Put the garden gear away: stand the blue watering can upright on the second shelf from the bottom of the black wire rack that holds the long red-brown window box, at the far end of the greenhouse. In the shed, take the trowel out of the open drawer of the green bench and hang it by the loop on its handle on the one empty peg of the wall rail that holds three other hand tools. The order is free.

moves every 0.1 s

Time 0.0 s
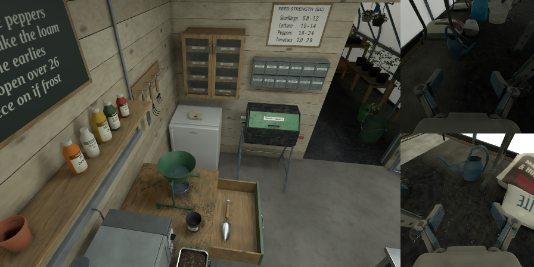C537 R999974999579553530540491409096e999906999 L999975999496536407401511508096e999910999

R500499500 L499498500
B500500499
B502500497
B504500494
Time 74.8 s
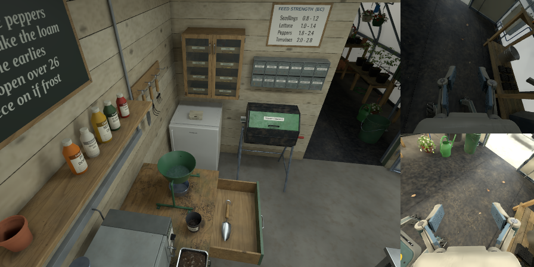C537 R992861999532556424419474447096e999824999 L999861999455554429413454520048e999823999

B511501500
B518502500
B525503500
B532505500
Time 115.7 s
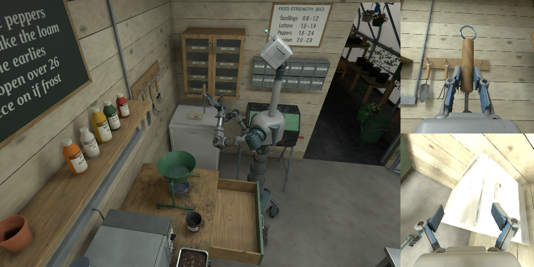C537 R532802688425561525487448584096e625824641 L502712668427433514519500598026e535787588

B568508477
B567507477
B565506478
B560506480
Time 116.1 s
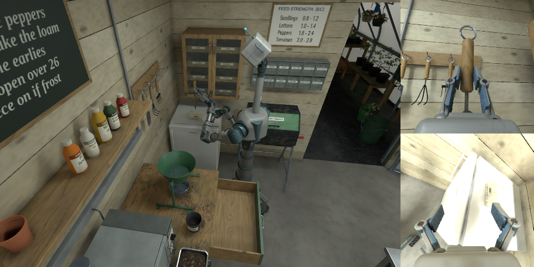C537 R514802707427561531492448585096e603824654 L482713688429433519525500597026e510787607

B554506481
B547506483
B540505486
B532504490
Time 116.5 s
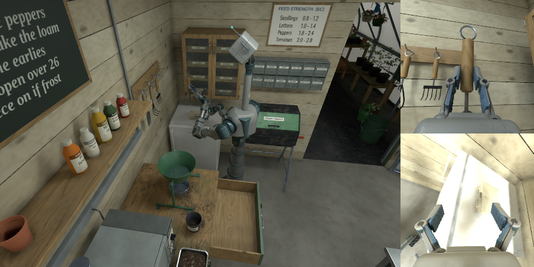C537 R502802721428561534496448585096e588824664 L470713704430432522530500596026e492787622

B522502493
B513501495
hold
hold
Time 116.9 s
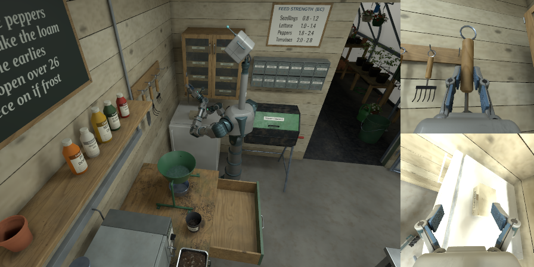C537 R500802725429561535497448585096e583824668 L467712708430432523531500595026e487787627

hold
hold
hold
hold
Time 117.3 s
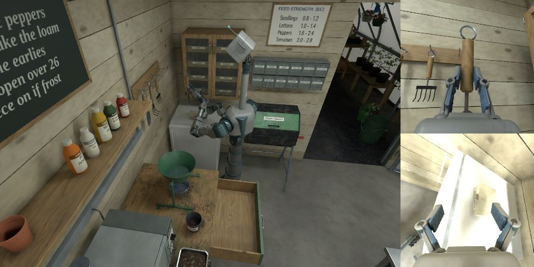C537 R500802725429561535497448585096e583824668 L468713708430432523531500595026e487787627

hold
hold
L488494501
L474489505
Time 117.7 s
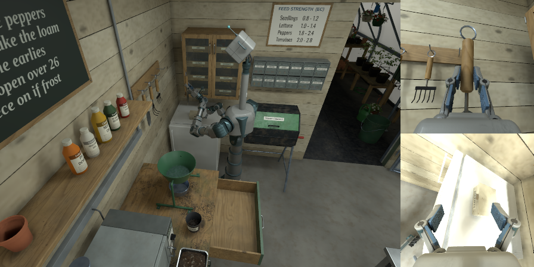C537 R500802725428561535497448585096e583824668 L464711709430432522530500595026e486786627

L462484509500499500500
L455481511500499499500
L453480511499499499500
L455480510
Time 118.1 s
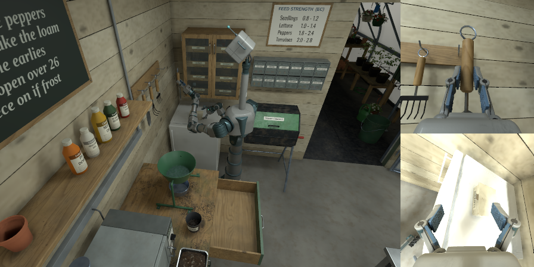C537 R500802725429561535497448585096e583824668 L445704714429433521528500596026e481776630

L463484508500500499500
L474488505500500499500
L487493502
L496496499
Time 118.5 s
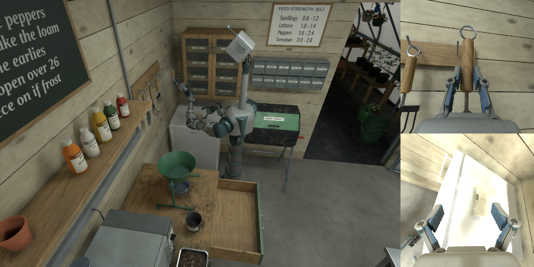C537 R500802725429561535497448585096e583824668 L435701717428433521528500596026e479768631

hold
hold
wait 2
L502498498
L502498499
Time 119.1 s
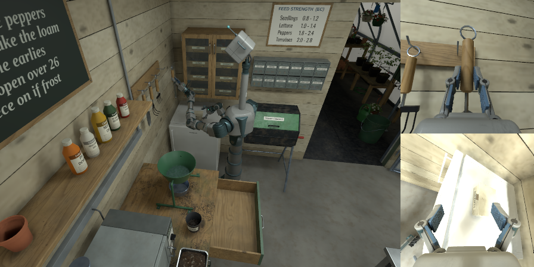C537 R500802724429561535497448585096e583824668 L435700717428433521528500596026e479768631

hold
hold
hold
L491496494
L480494490
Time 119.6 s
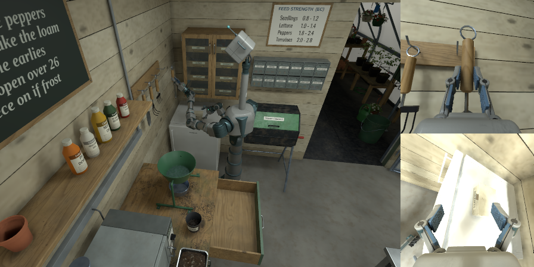C537 R500802725429561535497448585096e583824668 L435700717428433521529500596026e478768631

L473493488
L472493489
L476495493
L481498497
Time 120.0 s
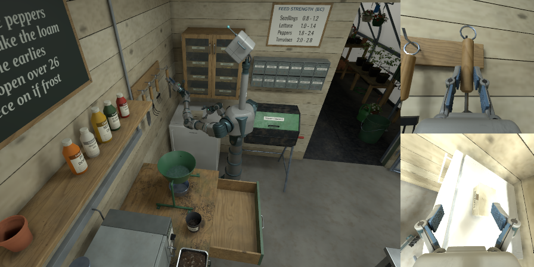C537 R500802724429561535497448585096e583824668 L422698713429433521529500596026e474765628

L484501499
L485504500
L486505501
L486504501
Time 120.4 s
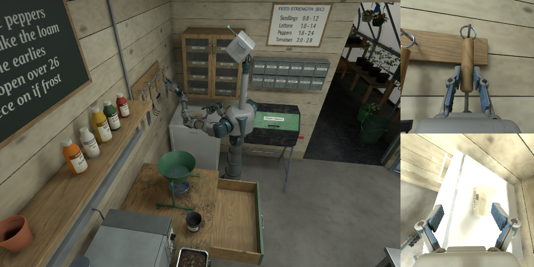C537 R500802724429561535497448585096e583824668 L415700714429433521528500596026e473762628

L485503501
L485502501
L489503500
L494505499
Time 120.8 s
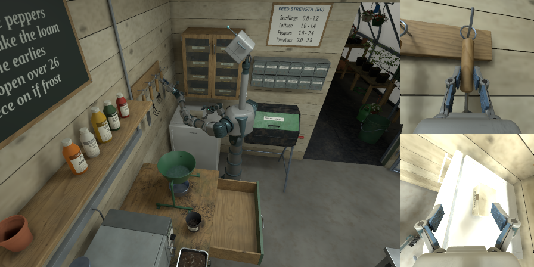C537 R500802724429561535497448585096e583824668 L409702715428433521528500596026e473758629

L499503498
L501500498
hold
hold
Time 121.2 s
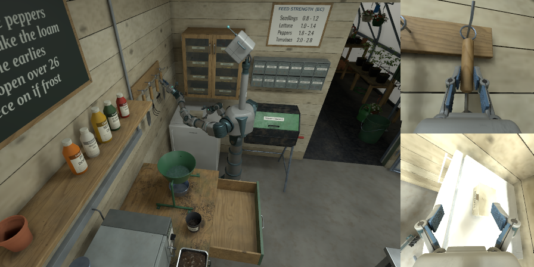C537 R500802724429561535497448585096e583824668 L408704715428434521528500596026e473759629

L501498498500500500532
hold
hold
hold
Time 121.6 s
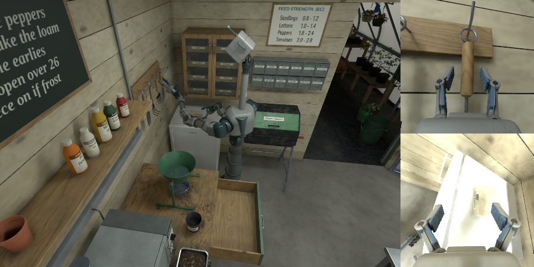C537 R500802724429561535497448585096e583824668 L408703715428434521528500596058e473759629

hold
hold
L503500498
L511503497
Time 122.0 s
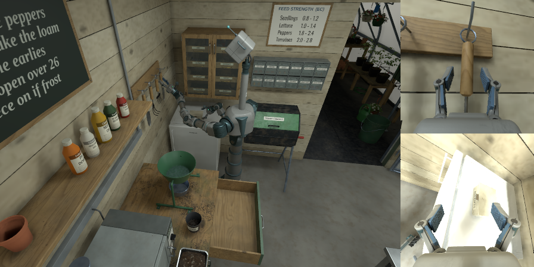C537 R500802724429561535497448585096e583824668 L409704715428434521528500596058e473759629

L520508495
L526510494
L528511494
L531512493
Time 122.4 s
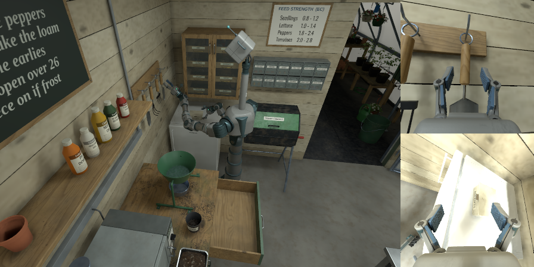C537 R500802724429561535497448585096e583824668 L420709713428434522529500596058e474768627

L534514493
L539517493
L544520493
L546520492
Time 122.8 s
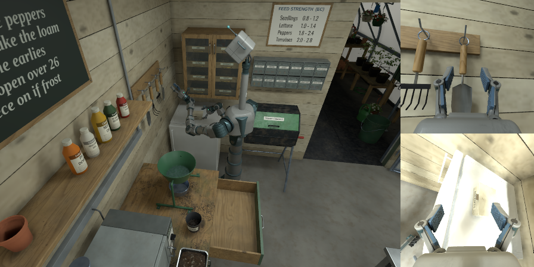C537 R500802724429561535497448585096e583824668 L436717710428434522529500596058e477780624

L544519492
L535515493e509515497
L525511495
L513505497
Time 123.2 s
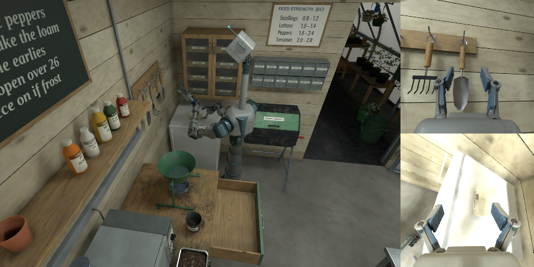C537 R500802724429561535497448585096e583824668 L450724708428434522529500596058e482788622

hold
hold
hold
hold
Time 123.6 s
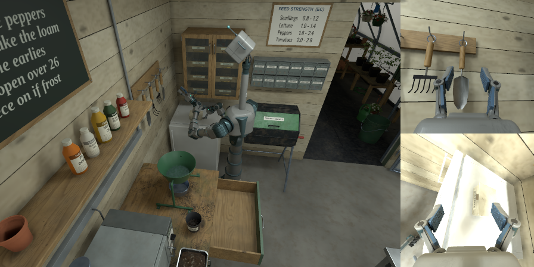C537 R500802724429561535497448585096e583824668 L450724708428434521528500596058e482788622

hold
hold
hold
hold
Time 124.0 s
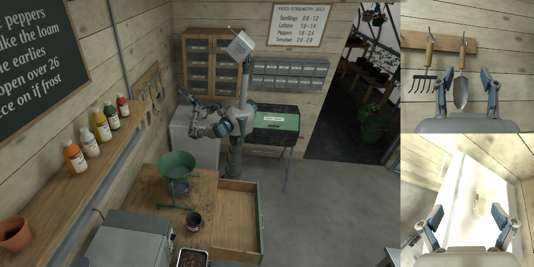C537 R500802724429561535497448585096e583824668 L450724708428434521528500596058e482788622

done
